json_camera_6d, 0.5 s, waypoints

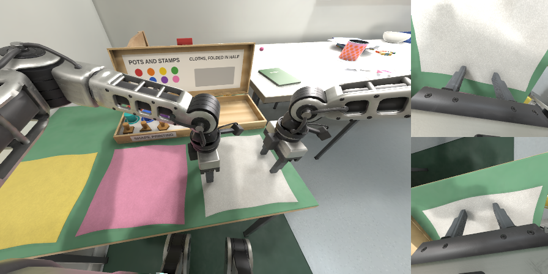R 204 75 440, -5 69 73, 15 72 -67, 59. L 7 96 419, 5 68 73, 15 72 -68, 60. Base. Head 4 47. Camera 386, 0 -68 -73
{"right": {"position": [0.204, 0.075, 0.440], "rotation": [0.988, -0.077, 0.136, 0.150, 0.723, -0.675], "gripper": 0.059}, "left": {"position": [0.007, 0.096, 0.419], "rotation": [0.988, -0.143, 0.062, 0.147, 0.720, -0.678], "gripper": 0.060}, "base": [0.000, 0.000, 0.000], "head": [0.070, 0.819]}

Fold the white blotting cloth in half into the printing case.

{"right": {"position": [0.204, 0.077, 0.442], "rotation": [0.988, -0.076, 0.138, 0.149, 0.722, -0.675], "gripper": 0.054}, "left": {"position": [0.007, 0.098, 0.420], "rotation": [0.988, -0.143, 0.062, 0.147, 0.719, -0.679], "gripper": 0.053}, "base": [0.000, 0.000, -0.001], "head": [0.070, 0.819]}
